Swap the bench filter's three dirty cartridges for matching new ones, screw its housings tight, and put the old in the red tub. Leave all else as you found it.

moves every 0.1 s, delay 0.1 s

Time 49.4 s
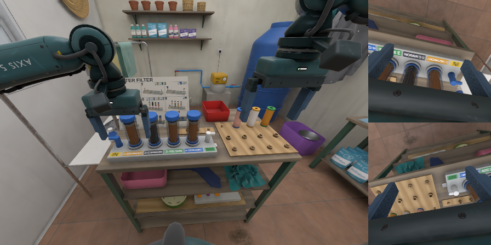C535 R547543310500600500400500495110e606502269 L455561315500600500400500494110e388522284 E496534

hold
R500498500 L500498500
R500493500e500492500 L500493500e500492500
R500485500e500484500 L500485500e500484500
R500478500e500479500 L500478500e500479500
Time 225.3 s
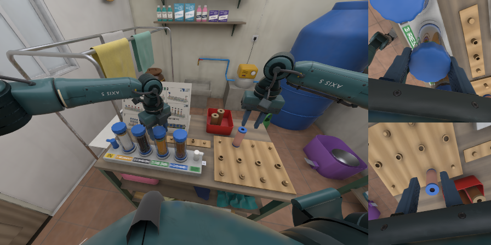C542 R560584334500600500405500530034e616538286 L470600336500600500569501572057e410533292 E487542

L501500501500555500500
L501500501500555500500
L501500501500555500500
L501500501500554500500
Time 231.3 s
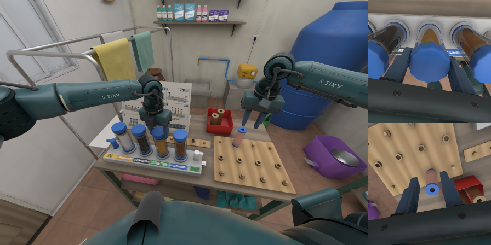C542 R560585334500600500405500530034e616538286 L470601337500600500589500455057e410536292 E487542

L500500501500555500500e500500500
L500500501500555500500
L500500501500555500500
L500500501500555500500
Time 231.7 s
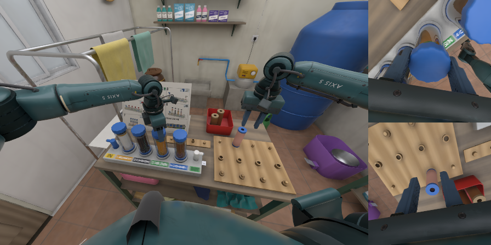C542 R560585334500600500405500530034e616538286 L470601337500600500532500405057e409537292 E487542

L500500501500555500500
L500500501500555500500
L500500501500556500500
L500500501500555500500
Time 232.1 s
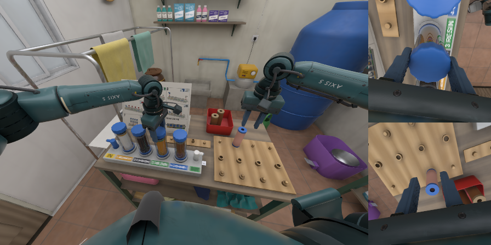C542 R560585334500600500405500530034e616538286 L470601336500600500455500410057e409538292 E487542

L500500501500555500500
L500500502500555500500
L500500502500555500500
L500500502500556500500
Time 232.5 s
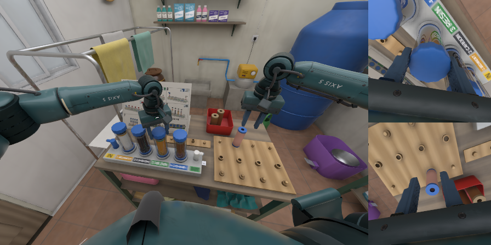C542 R560585334500600500405500530034e616538286 L470601336500600500409500459057e409540292 E487542

L500500502500555500500
L501500501500554500500
L500500499500536499460
L500500499500517500460
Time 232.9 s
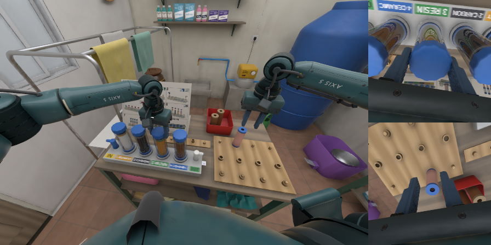C542 R560585334500600500405500530034e616538286 L470601337500600500407500537057e409541292 E487542

L500500499500507500490
L500500500500504500490
L500500500500503500490e499497499
Le499496499
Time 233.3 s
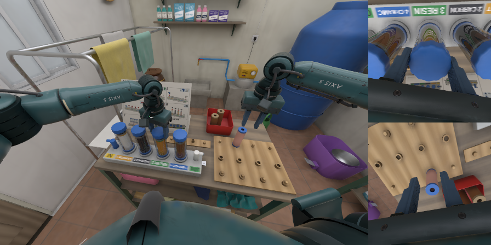C542 R560585334500600500405500530034e616538286 L470601337500600500409500542057e409541292 E487542

hold
hold
hold
L500500500500503500517
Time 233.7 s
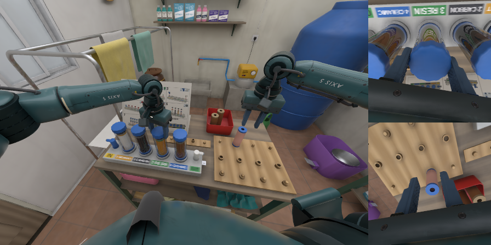C542 R560584334500600500405500530034e616538286 L470601337500600500409500542057e409539292 E487542

hold
hold
hold
L500498500
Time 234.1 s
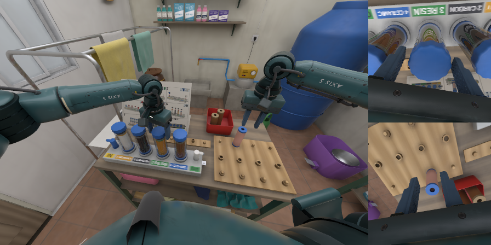C542 R560584334500600500405500530034e616538286 L470601337500600500410500544074e409539292 E487542

L500486499
L501472499500501500500
L508466498500506500500
L519468497500510500500
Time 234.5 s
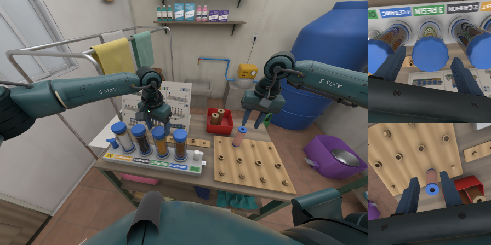C542 R560584334500600500405500530034e616538286 L470593337500600500411500546074e409536292 E487542

L534477495500513500500
L545486493500515500500
L543494492499513500500
L533498494500510500500
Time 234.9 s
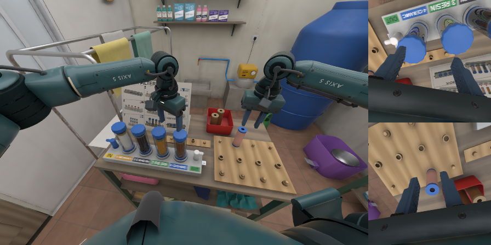C542 R560584334500600500405500530034e616538286 L485585334500600500422500562074e419532295 E487542

L518500497
L506500499500502500500
hold
hold
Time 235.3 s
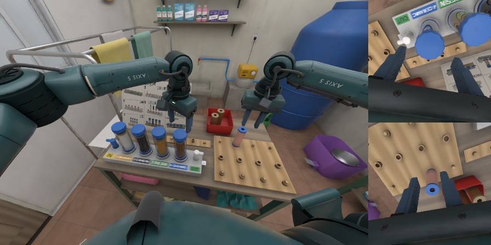C542 R560584334500600500405500530034e616538286 L492584333500600500426500568074e426531296 E487542

L500511500
L500522500
L499530500
L499531500
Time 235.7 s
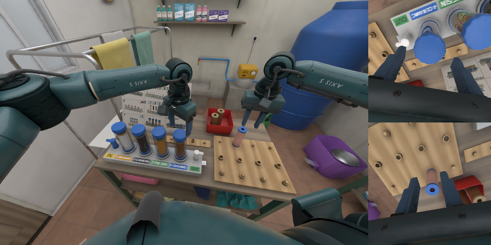C542 R560584334500600500405500530034e616538286 L492590333500600500426500568074e426534296 E487542

L500527500
L501519500
L500510500
L500503500
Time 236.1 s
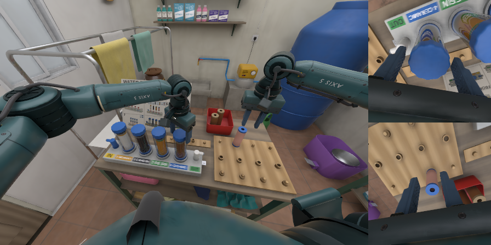C542 R560584334500600500405500530034e616538286 L492600333500600500426500568074e426539297 E487542

hold
L500500500500500500460
L500500500500500500460
L500500500500500500460
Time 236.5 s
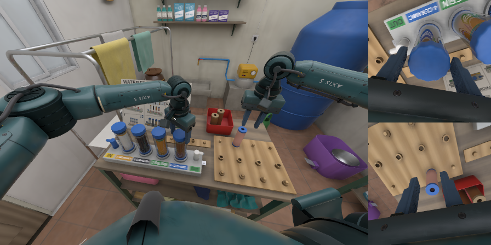C542 R560584334500600500405500530034e616538286 L492600333500600500426500568065e426540297 E487542

L500500500500500500460
L499500500500500500490
L500500500500500500490
L500500500500500500490
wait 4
L499500500500478500500
L499500500500456500500
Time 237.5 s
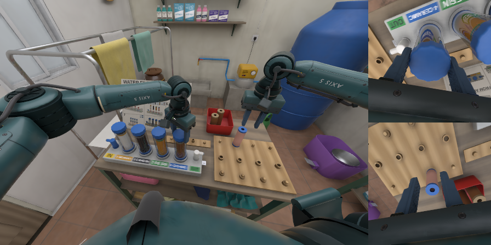C542 R560584334500600500405500530034e616538286 L492601333500600500426500568057e426540297 E487542

L500499500500445500500
L500499500500444500500
L500499500500446500500
L500499500500446500500
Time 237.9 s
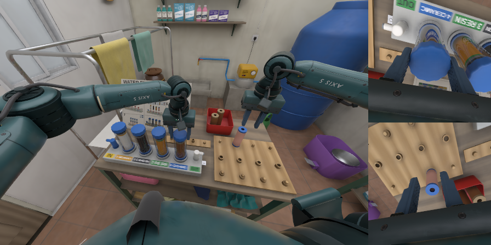C542 R560584334500600500405500530034e616538286 L492600333500600500400500503057e426539297 E487542

L500499500500445500500
L500499500500446500500e501493500
L500499500500446501500
L501499500500446501500
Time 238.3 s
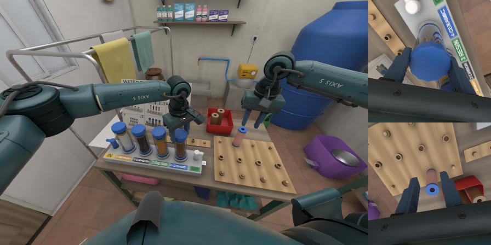C542 R560584334500600500405500530034e616538286 L492600333501600500427500431057e426538297 E487542

L501499500500445500500
L501499500500445500500
L501499501499446500500
L501499501499445500500
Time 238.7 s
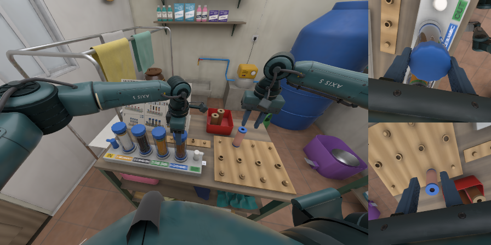C542 R560584334500600500405500530034e616538286 L492600333500600501498501400057e426537297 E487542

L501499501499445500500
L501499501499446500500
L501499501499446500500
L501499501499445500500
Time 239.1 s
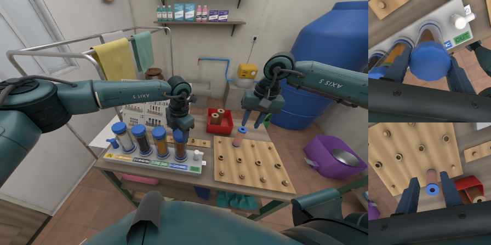C542 R560584334500600500405500530034e616538286 L492600333500600501562501422057e426535297 E487542

L501499501499446500500
L501499501499445500500
L501499501500445500500
L500499501500445500500
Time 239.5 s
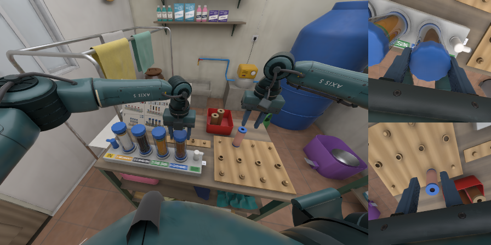C542 R560584334500600500405500530034e616538286 L492600332499600500600501499057e427534297 E487542

L500499501500445499500
L500499501500446499500
L500499501500445500500e502492499
L500499501500445500500
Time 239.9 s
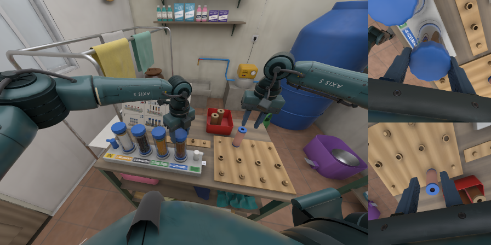C542 R560584334500600500405500530034e616538286 L492600332499600500577500564057e427532296 E487542

L500499501500445500500
L500499501500450500500
L500499501500468500500
L500499501500491500514
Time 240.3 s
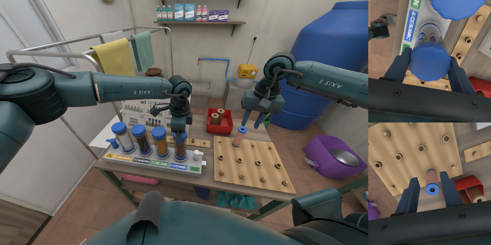C542 R560584334500600500405500530034e616538286 L492600333500600500500500600057e428529296 E487542

L500500501500520500500
L500500500500542499500
L500501499500552500500
L499500500500555500500
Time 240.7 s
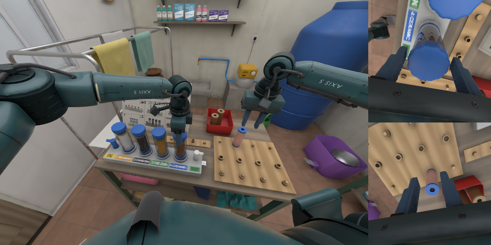C542 R560585334500600500405500530034e616538286 L492600333500600500520500598071e428530296 E487542

L500500500500554500500
L500500500500554500500
L500500500500554500500
L500500500500554500500
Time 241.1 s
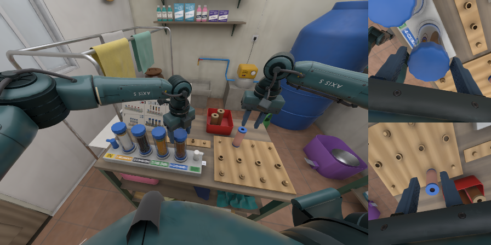C542 R560585334500600500405500530034e616538286 L492600333500600500584500554071e427533296 E487542

L500500500500554500500
L500500500500554500500
L500500500500554499500
L500500500500554499500
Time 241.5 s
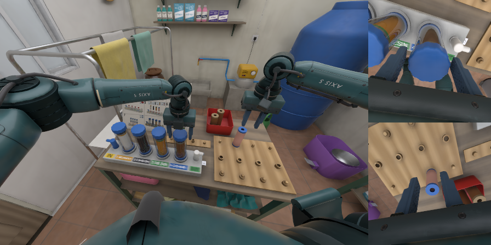C542 R560585334500600500405500530034e616538286 L492600333499600500598501479071e427535297 E487542

L499500500500555500500
L500500500500554500500
L500500500500554500500
L500500500500554500500
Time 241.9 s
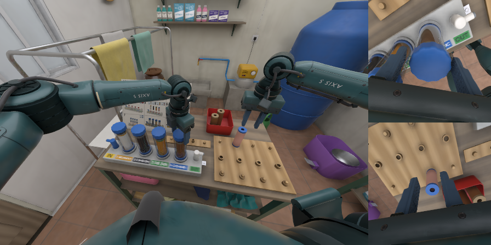C542 R560584334500600500405500530034e616538286 L492600333500600500553500415071e426536297 E487542

L500500500500554500500
L500500500500554500500
L500500500500554500500
L500500500500554500500e500500500
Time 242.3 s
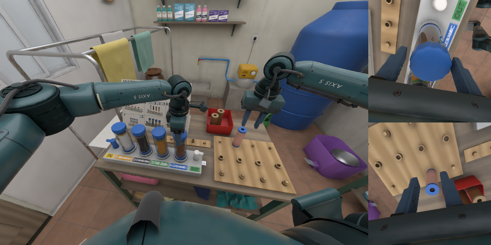C542 R560584334500600500405500530034e616538286 L492600333500600500477500403071e426538297 E487542

L500500500500554499500
L500500500500554499500
L500501500500554500500
L500500500500550500460
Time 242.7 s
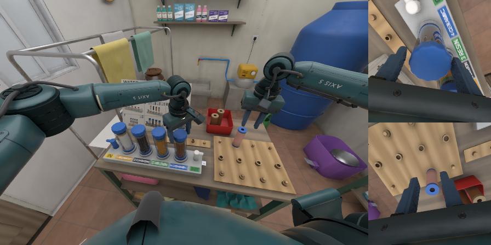C542 R560585334500600500405500530034e616538286 L492600333501600500420500439071e425539297 E487542

L500500500500531500460
L500500500500507500460
L500500500500479500460
L500500500500458500490
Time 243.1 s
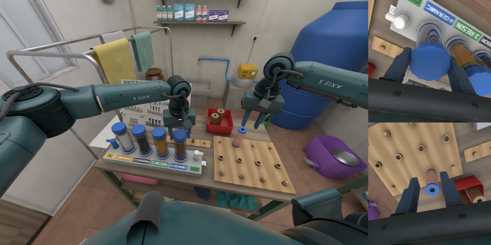C542 R560585334500600500405500530034e616538286 L492600333500600500400500490058e426539297 E487542

L500500500500448500490
L500500500500446500490
L501500500500446500500
L501500500500446500500e502493500
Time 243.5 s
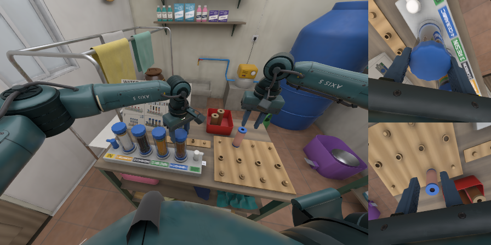C542 R560585334500600500405500530034e616538286 L492600333500600500422501437057e426539297 E487542

L501500500500446500500
L501500500500446500500
L501500500499445500500
L501500501499445500500
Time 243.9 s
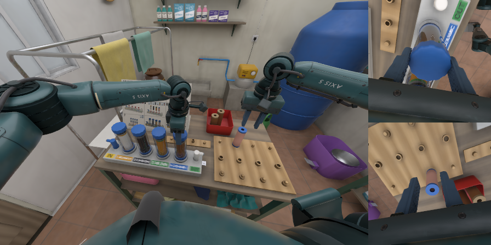C542 R560585334500600500405500530034e616538286 L491600333500600501500501400057e426536297 E487542

L501500501499446500500
L501500501499447500500
L501500501499446500500
L501500501499445500500
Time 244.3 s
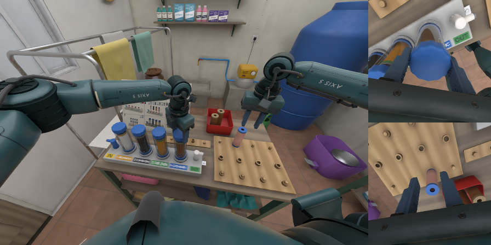C542 R560585334500600500405500530034e616538286 L492600333500600501571501429057e426535297 E487542

L501500502499446500500
L501500502500446500500
L501500502500446500500
L500500502500445500500
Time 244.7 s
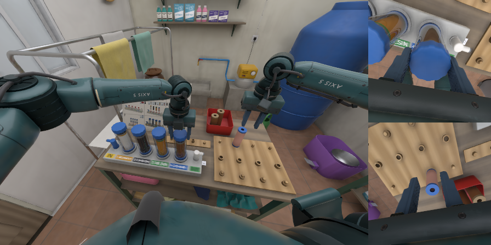C542 R560585334500600500405500530034e616538286 L492600332499600500600501500057e427534297 E487542

L500500502500446500500
L500500502500446500500
L500500502500446500500
L500500502500446500500
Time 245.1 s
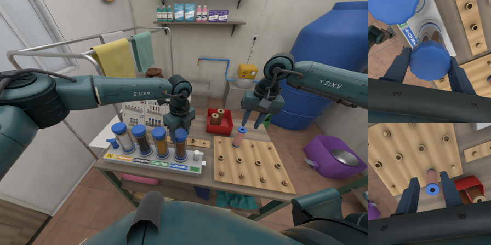C542 R560585334500600500405500530034e616538286 L492600332500600500570500572057e427532297 E487542

L500500501500446500500
L499500501500450500500e500491498
L499500501500468500500
hold
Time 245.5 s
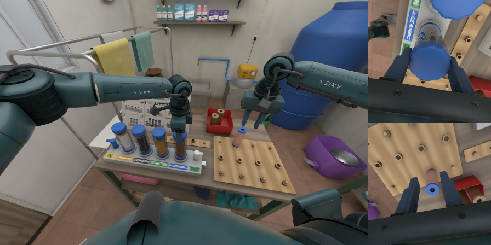C542 R560585334500600500405500530034e616538286 L492600332500600500501500600057e428529296 E487542

L499500501500498500500
hold
hold
hold
L499500500500503500514
